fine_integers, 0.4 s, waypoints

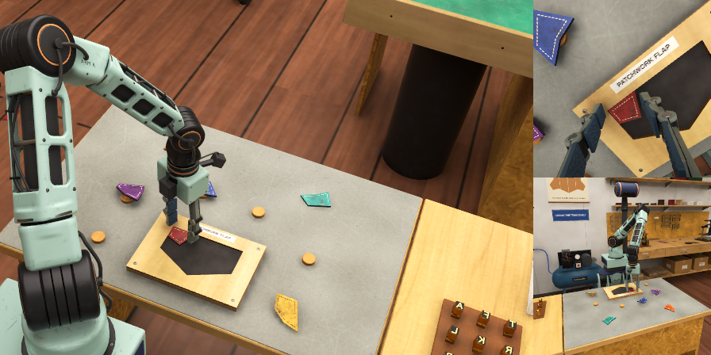R 438 -20 39, 0 -1 -100, -41 -91 1, 57. Base. Camera -469 -412 1209, 68 17 -71, 34 -94 10
43839,-1984,3909,30637,-6509,12,5689,0,0,0

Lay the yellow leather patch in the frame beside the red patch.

43761,-2342,5808,30737,-6395,90,5692,-21,-6,-2
